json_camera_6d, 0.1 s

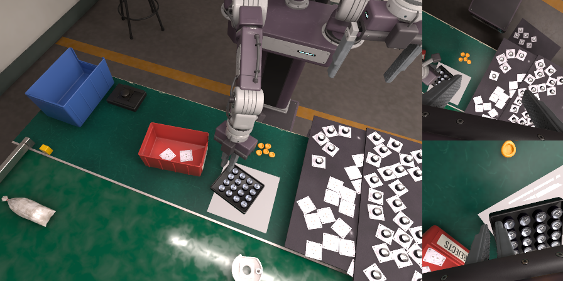R 52 76 808, -13 65 75, 79 53 -32, 13. L 323 -147 555, -1 50 87, 99 10 -4, 110. Camera 766, 1 -50 -87
{"right": {"position": [0.052, 0.076, 0.808], "rotation": [0.603, -0.548, 0.579, 0.787, 0.526, -0.322], "gripper": 0.013}, "left": {"position": [0.323, -0.147, 0.555], "rotation": [0.108, -0.860, 0.498, 0.994, 0.100, -0.043], "gripper": 0.110}}

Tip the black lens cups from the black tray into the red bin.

{"right": {"position": [0.051, 0.079, 0.813], "rotation": [0.603, -0.548, 0.580, 0.788, 0.525, -0.322], "gripper": 0.013}, "left": {"position": [0.323, -0.147, 0.555], "rotation": [0.108, -0.860, 0.498, 0.994, 0.099, -0.043], "gripper": 0.110}}
